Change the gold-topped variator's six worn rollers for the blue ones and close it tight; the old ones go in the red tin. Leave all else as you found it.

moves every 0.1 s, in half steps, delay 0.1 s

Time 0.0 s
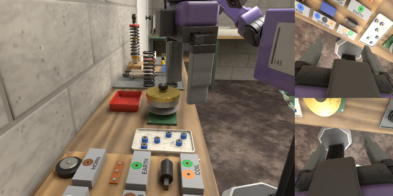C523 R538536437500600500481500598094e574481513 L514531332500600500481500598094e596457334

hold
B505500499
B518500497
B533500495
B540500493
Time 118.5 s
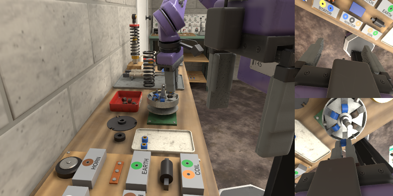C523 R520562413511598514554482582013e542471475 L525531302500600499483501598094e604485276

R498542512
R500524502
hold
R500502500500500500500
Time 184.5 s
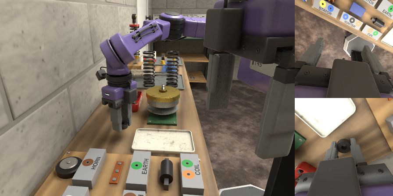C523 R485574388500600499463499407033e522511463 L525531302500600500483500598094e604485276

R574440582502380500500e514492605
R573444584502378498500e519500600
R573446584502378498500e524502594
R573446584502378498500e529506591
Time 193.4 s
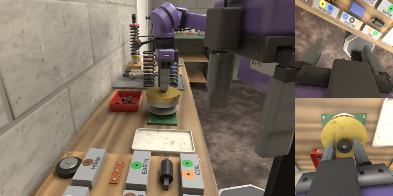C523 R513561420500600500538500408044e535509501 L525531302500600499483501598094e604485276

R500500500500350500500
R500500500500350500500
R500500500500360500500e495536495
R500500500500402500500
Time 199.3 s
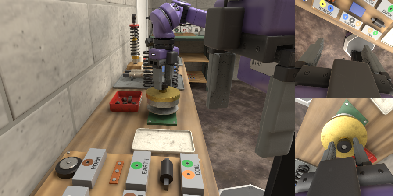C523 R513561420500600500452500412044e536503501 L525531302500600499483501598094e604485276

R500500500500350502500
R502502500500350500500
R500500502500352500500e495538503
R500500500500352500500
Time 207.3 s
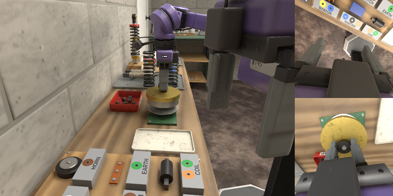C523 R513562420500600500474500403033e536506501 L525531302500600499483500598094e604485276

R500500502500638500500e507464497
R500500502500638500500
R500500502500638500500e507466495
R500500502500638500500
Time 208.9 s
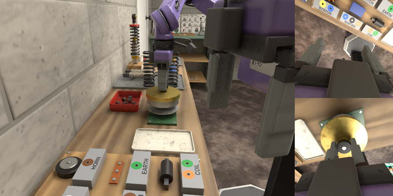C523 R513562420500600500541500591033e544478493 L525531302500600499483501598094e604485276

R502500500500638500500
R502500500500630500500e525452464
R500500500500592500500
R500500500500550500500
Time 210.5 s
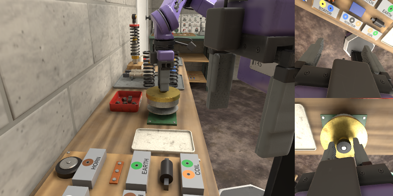C523 R513562420500600500460500592044e541485496 L525531302500600499483500598094e604485276

R500500502500354500500e484548517
R500500502500352500500
R500500500500352500500e487546514
R500500500500354500500
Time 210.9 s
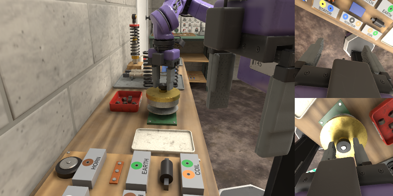C523 R513562420501600500407501538044e538493499 L525531302500600499483501598094e604485276

R500500500500354500500e488542508
R500500500500354502500
R500500500500354502500e491542506
R500500500500354500500
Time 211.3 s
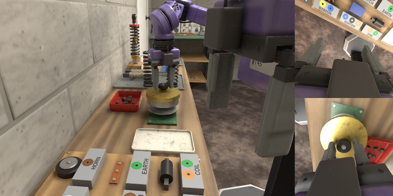C523 R513562420500600500412500453044e537500501 L525531302500600499483501598094e604485276

R500500500500360500500
R500500500500402500500
R500500500500456500460e498514502
R502500500500528500460
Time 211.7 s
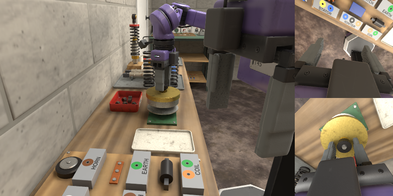C523 R513562420500600500456500410033e536504501 L525531302500600499483500598094e604485276

R502500502500582500467
R502500502500616500500e507472497
R502500500500630500500
R502500500500634500500e507468495
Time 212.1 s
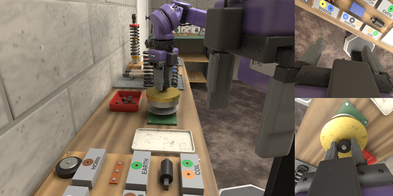C523 R513562420500600500415500447033e537501501 L525531302500600499483500598094e604485276

R500500500500634500500
R500500500500634500500e507466493
R500500500500632500500
R500500500500632500500e510466492
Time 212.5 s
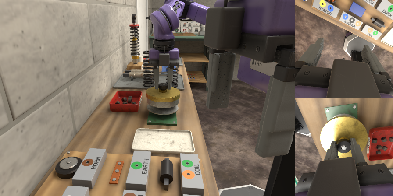C523 R513563420500600500406500534033e538494499 L525531302500600499483501598094e604485276

R500500500500632500500
R500500500500632500500e513462488
R500500502500632500500
R500500502500632500500e513460484
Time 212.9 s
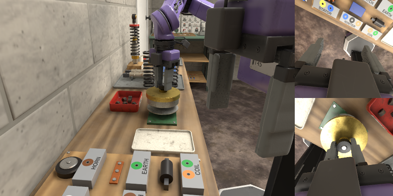C523 R513563420500600500449500586033e540488497 L525531302500600499483501598094e604485276

R500500502500634500500
R500500502500634500500e514458480
R498500502500628500500
R498500502500604500500
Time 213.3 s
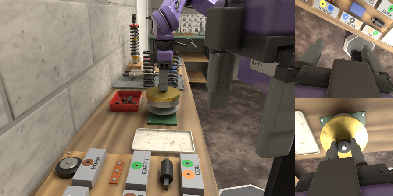C523 R514563420500600500523500597033e543480494 L525531302500600499483500598094e604485276

R500500502500476500500e497508506
hold
hold
hold
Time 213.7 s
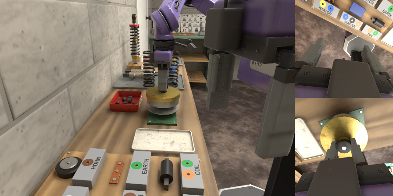C523 R513563420500600500515500599033e542481494 L525531302500600499483501598094e604484276

hold
R500500500500526500500
R500500500500558500500
R500500500500586500500e514470482
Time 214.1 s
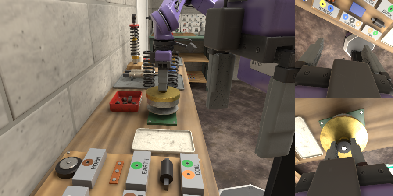C523 R514563420500600500532500595034e543479494 L525531302500600499483501598094e604484276

R500500502500592500500
R500500502500566500500
R500500502500536500500
R502500502500512500500
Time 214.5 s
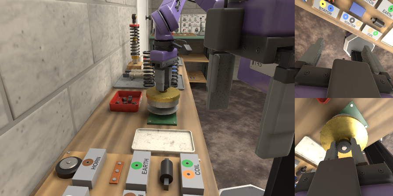C523 R513563420500600500563500578033e545475491 L525531302500600499483500598094e604485276

hold
hold
R502500502500500500523
hold
hold
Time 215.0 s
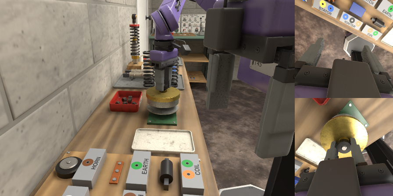C523 R513563420500600500564500577056e545475491 L525531302500600499483501598094e604485276

R500496498
R500476498
R500452502500496500500e514492511
R502426523500480500500e530494534
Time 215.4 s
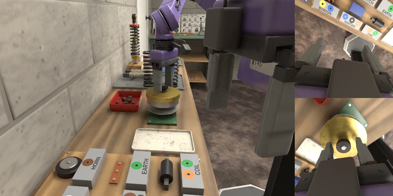C523 R514561420500600500564500577056e546474492 L525531302500600499483501598094e604485276

R505410546500462500500e541504559
R511414580500436500500e550524585
R514426603502416500539e555548603
R516436617502402500500
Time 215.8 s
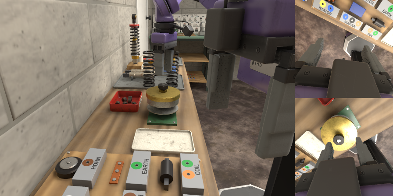C523 R515546429500600499543501590058e554477505 L525531302500600500483500598094e604485276

R515442619502400500500
R512452606502410500500
R510462585502428500500
R508474561502448498500e524546535
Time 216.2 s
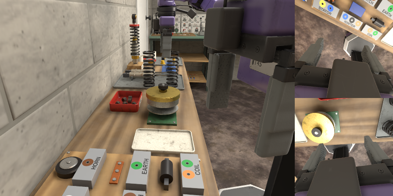C523 R517537448499600499488501599094e564489520 L525531302500600499483500598094e604485276

R504482540502466498500e510534520
R502492521
hold
R502500502502498500500
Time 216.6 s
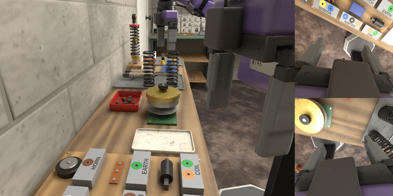C523 R518534455500600499469501595094e566494522 L525531302500600499483501598094e604485276

hold
hold
hold
hold
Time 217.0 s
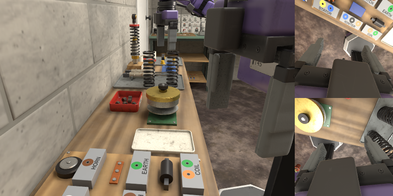C523 R518534455500600500469500595094e566494522 L525531302500600499483501598094e604485276

hold
hold
hold
hold
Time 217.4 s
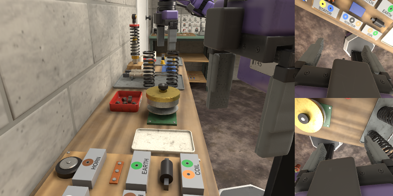C523 R518534455500600500469500595094e566494522 L525531302500600499483501598094e604485276

hold
hold
hold
hold
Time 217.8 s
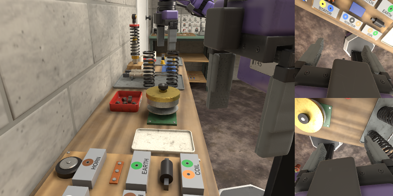C523 R518534455500600500469500595094e566494522 L525531302500600499483501598094e604485276

done
